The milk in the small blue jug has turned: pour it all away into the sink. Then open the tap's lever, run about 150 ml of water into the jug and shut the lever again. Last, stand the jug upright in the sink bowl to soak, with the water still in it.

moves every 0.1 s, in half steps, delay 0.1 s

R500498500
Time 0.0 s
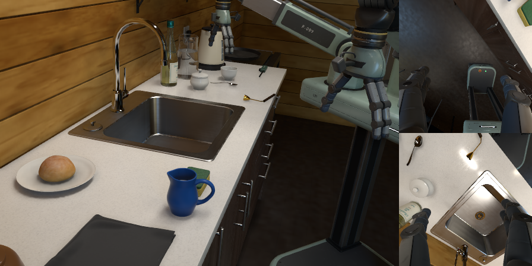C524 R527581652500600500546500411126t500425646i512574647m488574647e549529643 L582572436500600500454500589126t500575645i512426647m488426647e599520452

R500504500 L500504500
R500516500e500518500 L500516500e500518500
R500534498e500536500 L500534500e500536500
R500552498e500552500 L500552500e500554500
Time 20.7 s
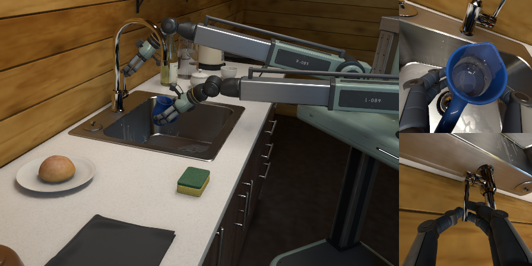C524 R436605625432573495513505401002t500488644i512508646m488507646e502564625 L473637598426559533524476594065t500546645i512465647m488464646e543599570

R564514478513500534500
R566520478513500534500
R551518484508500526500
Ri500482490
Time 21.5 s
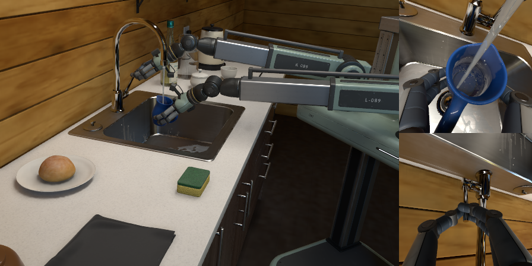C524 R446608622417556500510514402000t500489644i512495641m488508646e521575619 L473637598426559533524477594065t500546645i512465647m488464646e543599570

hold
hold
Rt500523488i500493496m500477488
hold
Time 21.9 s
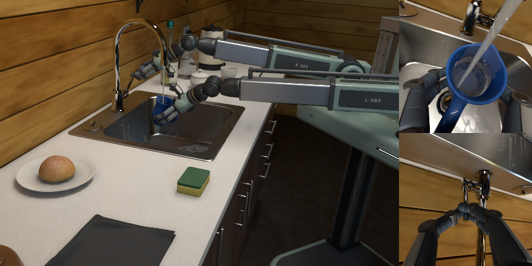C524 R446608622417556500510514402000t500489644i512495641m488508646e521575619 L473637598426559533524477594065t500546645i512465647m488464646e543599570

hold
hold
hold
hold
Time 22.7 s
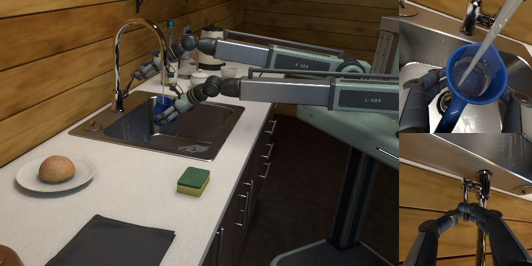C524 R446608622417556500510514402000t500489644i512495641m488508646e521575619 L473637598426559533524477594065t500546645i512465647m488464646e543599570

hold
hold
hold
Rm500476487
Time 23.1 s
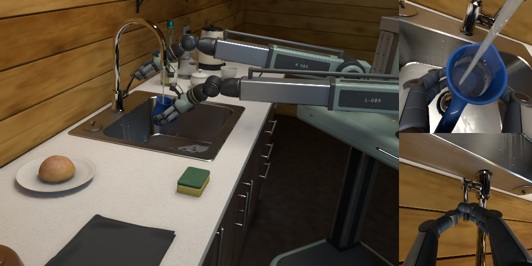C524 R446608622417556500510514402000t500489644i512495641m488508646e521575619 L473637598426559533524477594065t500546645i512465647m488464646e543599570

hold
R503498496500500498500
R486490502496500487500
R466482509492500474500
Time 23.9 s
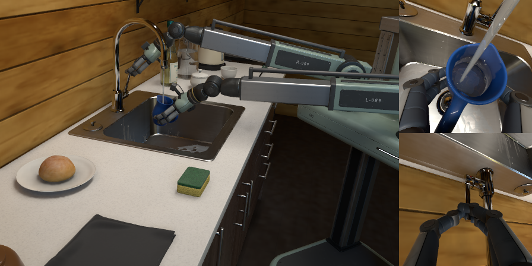C524 R439605625429571497512507401000t500492643i512494640m488504645e509567623 L474637598426559533524477594065t500546645i512465647m488464646e543599570

R465496506
hold
Rm500480489
R488498496
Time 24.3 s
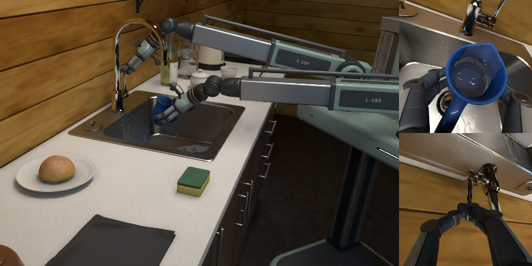C524 R434605627433574495512505401000t500493643i512494640m488505646e500564625 L474637598426559533524477594065t500546645i512465647m488464646e543599570

hold
hold
R486498498
R484498497
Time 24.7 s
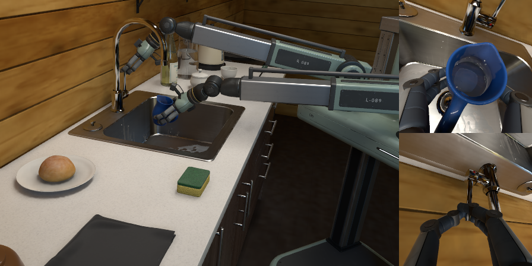C524 R434605627433574495512505401000t500493643i512494640m488505646e500564625 L474637598426559533524477594065t500546645i512465647m488464646e543599570

R482498499
hold
hold
R491498494t500516490i500497499m500484491 L506504501498502498500
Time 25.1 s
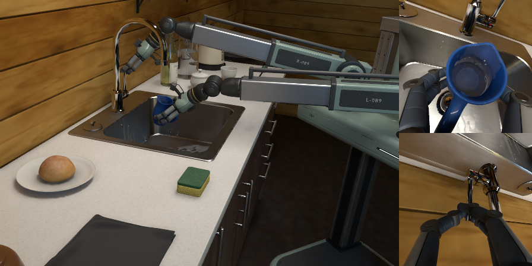C524 R434605627433574495513505401000t500494643i512494639m488505646e500564626 L474637598426558533524477594065t500546645i512465647m488464646e543599570

R497498491t500498499i500515505m500503498 L513512506497506495500
R506498491t500478503i500535508m500524501 L530526513493512491500
R512496488t500470503i500541507m500530500 L547540520490518488500
R517492484t500472503i500544507m500529500 L565556527484524485500
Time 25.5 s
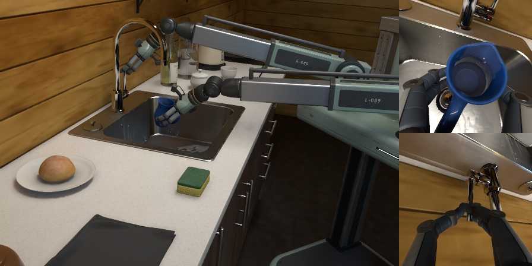C524 R435605628432573496512505401019t500477645i512504641m488523647e501564626 L478641600430563535528479594065t500546645i512465647m488464646e544600571

R515484482i500543505 L572568530483528483500
R520476491t500493500m500507500 L568582527481528483500
R532464501i500506500m500501500 L561588526482526485500
R544450501i500496500 L547586520486522488500
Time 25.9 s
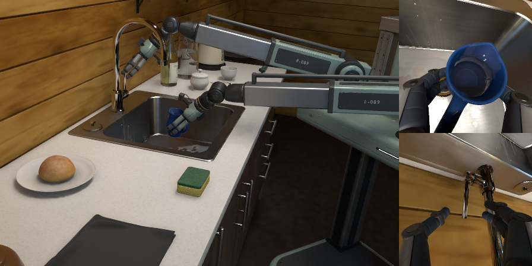C524 R438602625432573495512505401063t500461646i512544646m488539646e505561624 L489654605442572538541485590065t500546645i512465647m488464646e548606574

R551444500 L535578512489516490500
R551446500 L519564505493510495500
R546450501 L510554502
R536462502 L504542499
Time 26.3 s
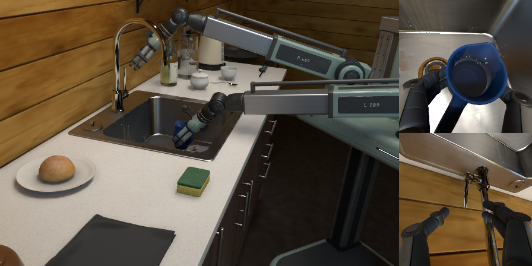C524 R446594626432573495512505401061t500461646i512539646m488539646e511556625 L493666607448577538547488588065t500546645i512465647m488464646e548613575

R524472500 L502534498
R514484498 L502522498
L502514498
hold
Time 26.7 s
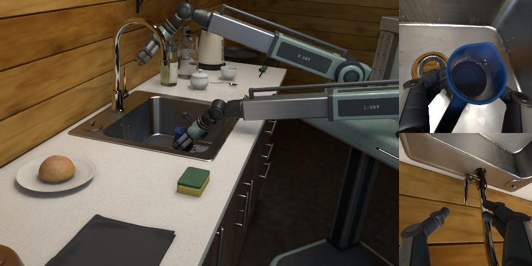C524 R449590626432573495512505401061t500461646i512539646m488539646e515552625 L493672607448577538547488588065t500546645i512465647m488464646e548619575

hold
hold
hold
hold
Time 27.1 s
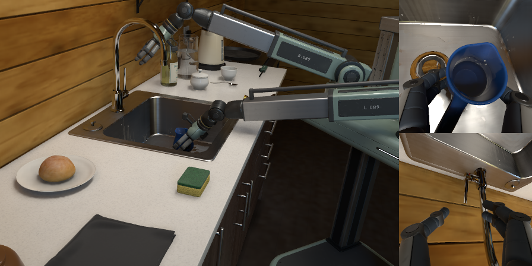C524 R450590626432573495512505401061t500461646i512539646m488539646e515552625 L494673607448577538547488588065t500546645i512465647m488464646e548620576

hold
R500498498
hold
hold
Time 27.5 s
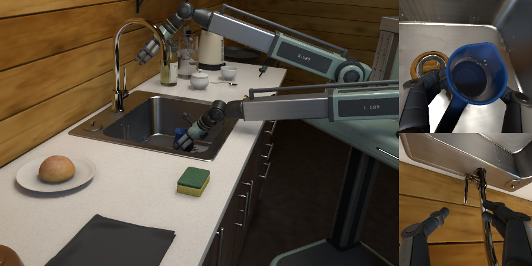C524 R450590626432573495512505401061t500461646i512539646m488539646e515552625 L494673607448577538547488588065t500546645i512465647m488464646e548620575

L500496498
hold
hold
hold
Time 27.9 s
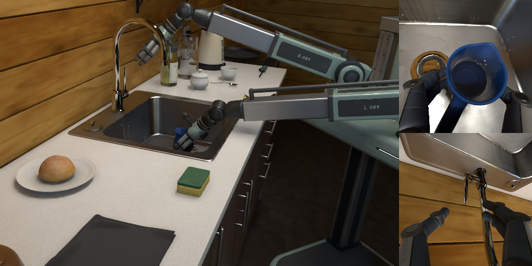C524 R449590626432573495512505401061t500461646i512539646m488539646e515552625 L494673607448577538547488588065t500546645i512465647m488464646e548620575

hold
L502496498
hold
hold
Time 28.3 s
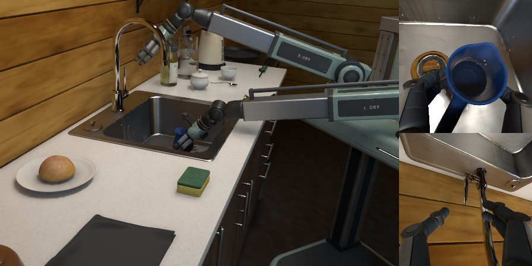C524 R449590626432573495512505401061t500461646i512539646m488539646e515552625 L494673607448577538547488588065t500546645i512465647m488464646e548620575

L500498498t500477497i500518497m500518497
Lt500493500i500505500m500505500
Lt500501500i500499500m500499500
Lt500503500i500497500m500497500
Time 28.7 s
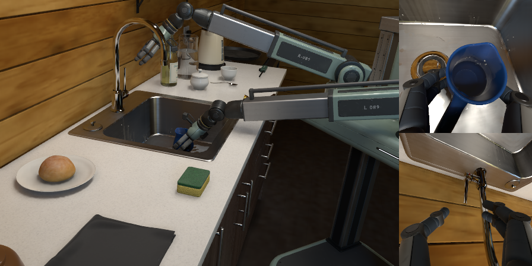C524 R450590626432573495512505401061t500461646i512539646m488539646e515552625 L494672607448577538547488588067t500547646i512464647m488463647e548620575

Lt500505500i500494500m500494500
Lt500511500i500482500m500483500
Li500485500m500486500
Lt500503500i500491500m500491500
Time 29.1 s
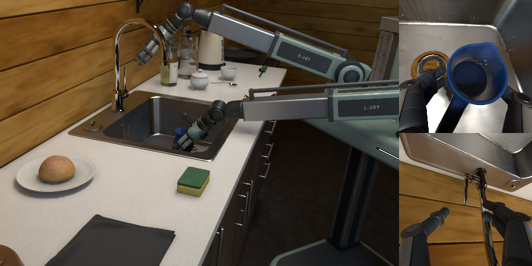C524 R450590626432573495512505401061t500461646i512539646m488539646e515552625 L494673607448577538547488588090t500557646i512450647m488450647e548620575

Lt500496500i500498499m500498499
hold
L502494498
L509482493
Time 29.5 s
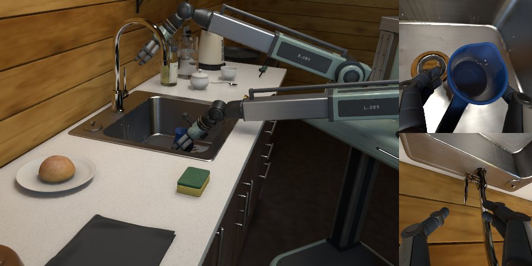C524 R450590626432573495512505401061t500461646i512539646m488539646e515552625 L494673607448577538547488588089t500554646i512448647m488448646e548620575

L516466488
L528440478
L535420473
L539406470
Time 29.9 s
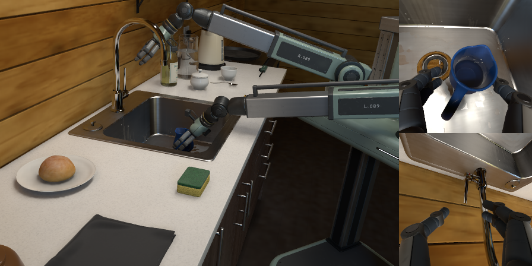C524 R449590626432573495512505401061t500461646i512539646m488539646e515552625 L497664604448577538547488588088t500553646i512448646m488448646e552613573

L539402470
R500498498 L539400470
L539398470
L539400472
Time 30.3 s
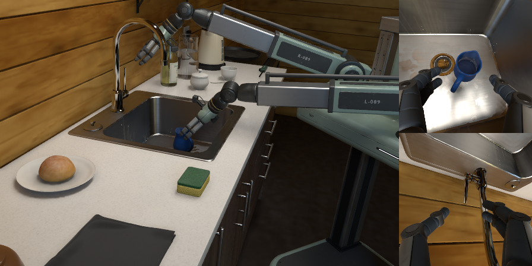C524 R449590626432573495512505401061t500461646i512539646m488539646e515552625 L504648599448577538547488588088t500553646i512448646m488448646e559599568

L535404473
L528422476
L521442483
L514466490
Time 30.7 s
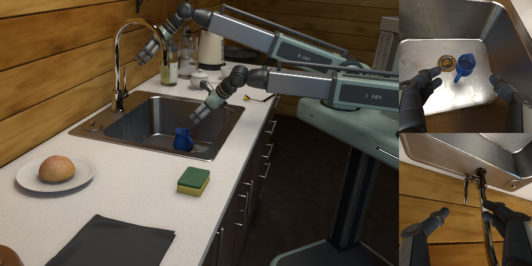C524 R449590626432573495512505401061t500461646i512539646m488539646e515552625 L509635595448577538547488588088t500553646i512448646m488448646e565587565

hold
hold
hold
hold
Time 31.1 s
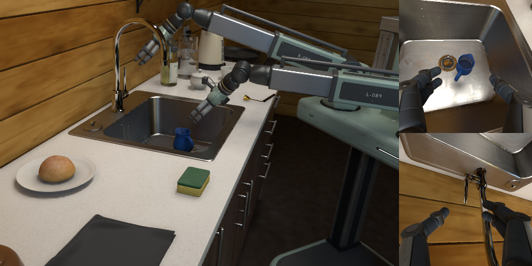C524 R449590626432573495512505401061t500461646i512539646m488539646e515552625 L510633595448577538547488588088t500553646i512448646m488448646e565586564

hold
hold
L500498498
hold
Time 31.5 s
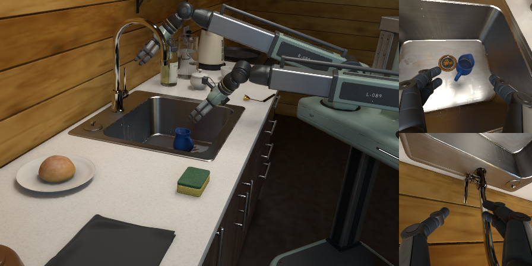C524 R449590626432573495512505401061t500461646i512539646m488539646e515552625 L510633595448577538547488588088t500553646i512448646m488448646e565586564

hold
hold
hold
hold
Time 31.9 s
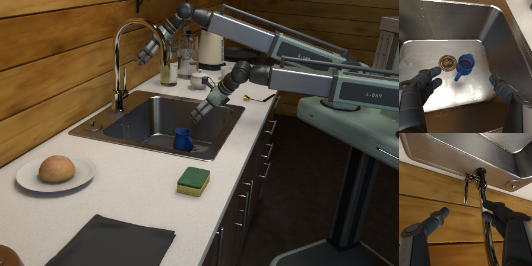C524 R449590626432573495512505401061t500461646i512539646m488539646e515552625 L510633595448577538547488588088t500553646i512448646m488448646e565586564

hold
hold
hold
hold
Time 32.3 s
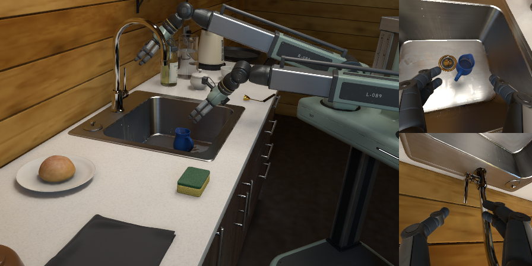C524 R449590626432573495512505401061t500461646i512539646m488539646e515552625 L510633595448577538547488588088t500553646i512448646m488448646e565586564

done
